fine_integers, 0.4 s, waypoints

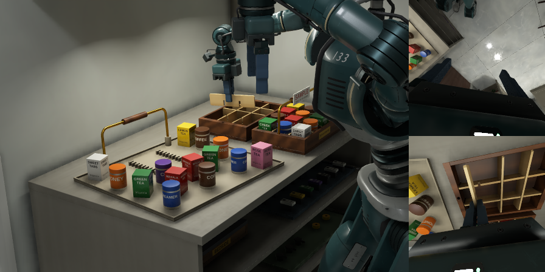R 297 -647 119, -7 5 -100, -58 -82 0, 4. L 334 269 437, 0 0 -100, 0 100 0, 110. Base. Camera 505 1489 776, -5 -94 -35, -100 7 -3
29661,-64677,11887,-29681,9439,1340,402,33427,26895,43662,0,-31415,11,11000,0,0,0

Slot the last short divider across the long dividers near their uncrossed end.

29086,-65639,9976,-29462,10233,1415,2,33429,26891,43661,0,-31414,3,11000,0,-4,1
